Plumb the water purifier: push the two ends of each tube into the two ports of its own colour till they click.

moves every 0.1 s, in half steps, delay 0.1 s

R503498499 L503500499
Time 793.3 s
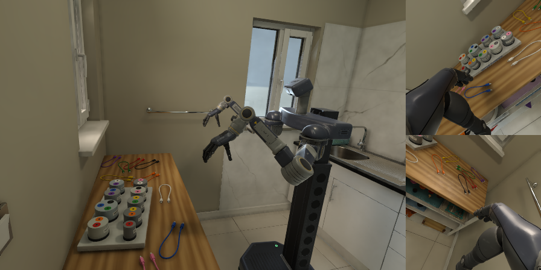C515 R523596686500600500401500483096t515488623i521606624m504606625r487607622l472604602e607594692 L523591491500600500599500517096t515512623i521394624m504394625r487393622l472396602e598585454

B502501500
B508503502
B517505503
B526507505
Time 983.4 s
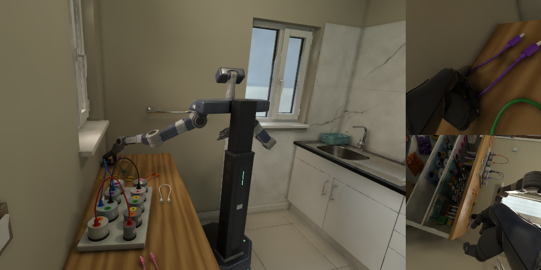C515 R542630717419555522474500404019t515523624i515570625m507543574r490540566l479539560e639623681 L341671634500600500597500477000t518461607i519447608m506457568r490460561l479461555e432601588

L506448501499514502500m500500497l500500498
L511436502497520501500t504474479m500500497r500499497l500500498
L514424504497528501500l500499498
L516412505497534501500m500499498r500499498e503466471
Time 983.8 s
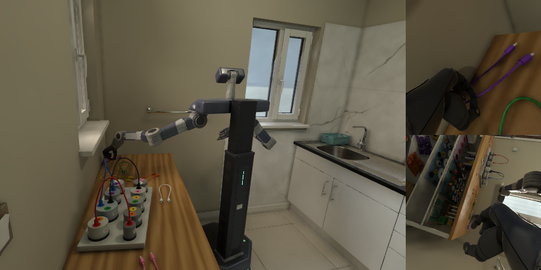C515 R542630716419555522474500404019t515523624i515570625m507543574r490540566l479539560e639623681 L343659634499600499594500465000t518461607i519447608m507457565r490459558l479461553e432597583

L520404505497542501500i506525479e499460474
L524398507496550502500r500499499l500499499e501464478
L530396508498554503500m500499499r499498499e498466483
L541396512498558503500e500466484
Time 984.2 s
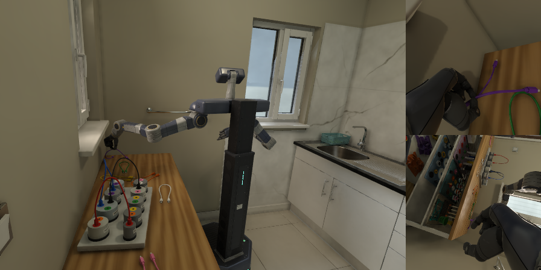C515 R542630716419554522474500404019t515523624i515570625m507543574r490540566l479539560e639623681 L347638635496600497577501436000t518461607i519447608m506456563r490458556l478459551e433589577

L543400513496560502500t504473479i506525478l500499500e497466494
L532404509496560502500e488462509
L528412507498558503500e484464516
L535422511498558503500e486466517
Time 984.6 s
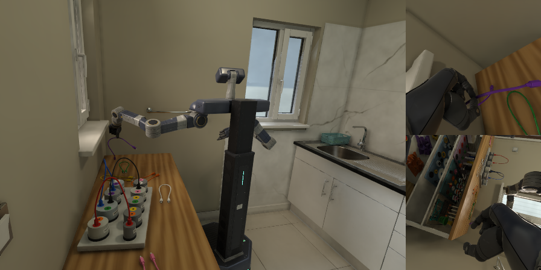C515 R542631716419554522474500404019t515523624i515570625m507543574r490540566l479539560e639623681 L354617637492600497542501409000t518461607i519447609m506455562r490457556l478458551e432582575

L550432517498560503500e489472515
L562440520500560504500e493476508
L576450525500558504500
L583458529500558504500
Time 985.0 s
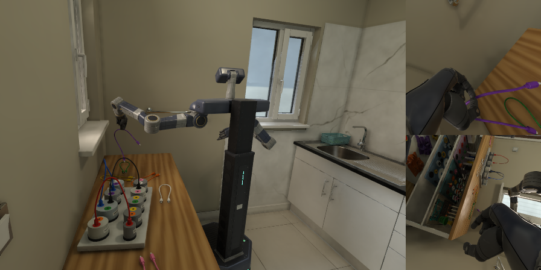C515 R542631716419555522474500404019t515523624i515570625m507543574r490540566l479539560e639623681 L365603642488599501499501400000t518461607i519447609m506455562r490457556l478458551e430575577

L589468533501558503500
L594474533502558504500e499502502
L596476534502560504500e497498505
L597476533502560504500e493498512
